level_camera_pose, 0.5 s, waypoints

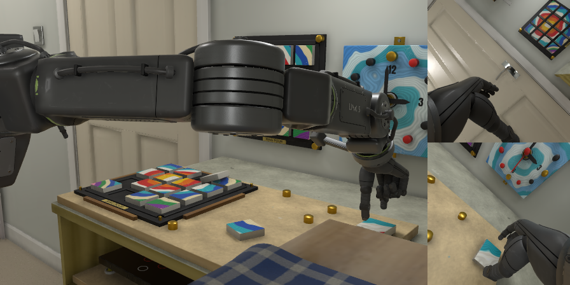R 280 281 756, -1 100 0, 70 0 71, 38, tips 12 5 104, 13 74 105, 6 37 62, -8 34 55, -18 33 50. L -403 213 1304, 48 71 52, -48 71 -52, 81, tips 13 10 103, 18 -89 104, 3 -90 105, -11 -90 102, -24 -88 86. Base. Camera 344, 0 21 98, 100 1 0
R570570439499600500570500571038t500500500i500500500m500500500r500500500l500500500 L399553576548571552452571448081t500500500i500500500m500500500r500500500l500500500 B500500500

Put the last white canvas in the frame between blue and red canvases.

R571576439500600500571500570039t501499500m500500499l500500499
